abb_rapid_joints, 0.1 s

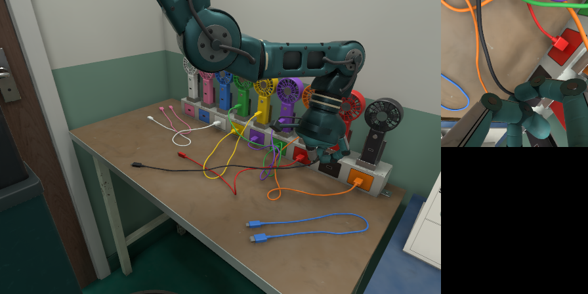R joints 31 23 65 -11 -106 -32, 453 -221 78, 33 0 -94, 94 -1 33, 15, tips 0 29 105, 8 5 135, -8 5 133. Torso joints 831. Base. Camera -111 -419 439, 64 58 -50, 68 -73 1
MoveAbsJ [31.3,22.7,65.3,-10.6,-105.8,-32.2], vmax, fine, tool0;
g_MoveTo 15.3;
Set_thumb [0.0,29.4,104.6];
Set_index [8.1,4.7,134.5];
Set_middle [-8.0,4.6,133.4];
Set_torso [830.6];
Set_base [0.0,0.0,0.0];

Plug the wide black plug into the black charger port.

MoveAbsJ [30.6,24.9,60.8,-10.7,-103.7,-31.4], vmax, fine, tool0;
g_MoveTo 0.3;
Set_thumb [0.0,29.4,105.0];
Set_index [-4.0,-2.4,123.7];
Set_middle [4.7,-2.2,121.6];
Set_base [0.2,0.0,0.0];
